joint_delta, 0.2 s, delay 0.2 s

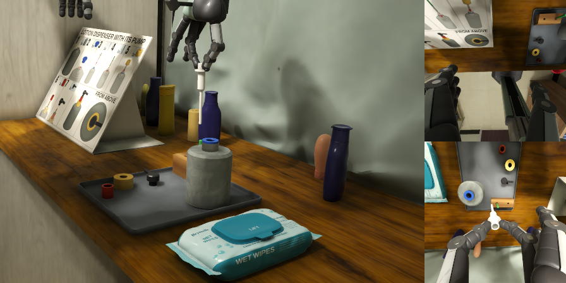R joints 118 14 -117 82 -71 31 56, 590 -70 287, -1 7 -100, -20 98 7, 11, tips 0 -15 145, 23 79 145, 0 14 147, -23 79 145. L joints -27 136 49 125 -73 38 -109, 419 246 374, 0 0 -100, 0 -100 0, 126, tips 0 76 145, 23 -74 147, 0 -74 147, -23 -74 147. Torso joints 797. Base. Camera 93 -951 389, 50 83 -26, 86 -51 5

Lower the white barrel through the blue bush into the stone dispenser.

R541605473585492497464489t500510497m500482492 L498500499500501498500500 T501 B500500500
